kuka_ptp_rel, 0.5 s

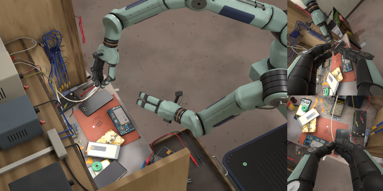R joints 16 51 -25 63 22 58 6, 768 -505 138, 42 25 -87, 29 -95 -13, 0, tips 0 -9 178, 15 9 179, -15 10 179. L joints -31 68 -8 90 112 52 -134, 659 -311 177, 34 -90 -28, -68 -3 -73, 20, tips 0 21 176, 15 -21 178, -15 -21 178. Torso joints 532. Camera 1133 664 1650, -26 -54 -80, -88 47 -3

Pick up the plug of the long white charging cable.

R: PTP_REL {A1 -3.02, A2 2.13, A3 -4.44, A4 -10.77, A5 -10.91, A6 22.93, A7 8.71}
L: PTP_REL {A1 1.04, A2 7.28, A3 0.43, A4 -8.94, A5 -3.05, A6 7.65, A7 -12.41}
L: GRIP(24.0)
